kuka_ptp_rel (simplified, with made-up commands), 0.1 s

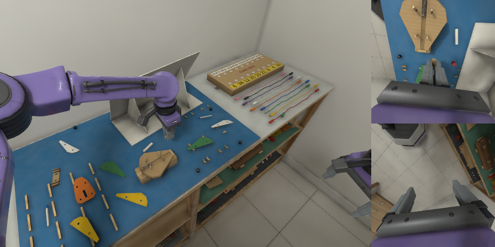R joints 147 103 44 128 39 132 -122, 360 -401 146, -1 0 -100, 97 22 -1, 94. L joints 117 20 54 84 -37 -81 21, 552 92 123, 1 0 -100, 80 60 1, 9. Torso joints 726. Base. Camera 131 5 623, 69 4 -72, 6 -100 0

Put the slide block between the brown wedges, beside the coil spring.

R: PTP_REL {A1 0.00, A2 0.01, A3 -0.17, A4 0.00, A5 0.03, A6 -0.21, A7 0.13}
L: PTP_REL {A1 1.97, A2 2.90, A3 -1.19, A4 5.34, A5 -1.69, A6 1.53, A7 1.72}
L: GRIP(0.0)
SET_torso({t1 0.9})
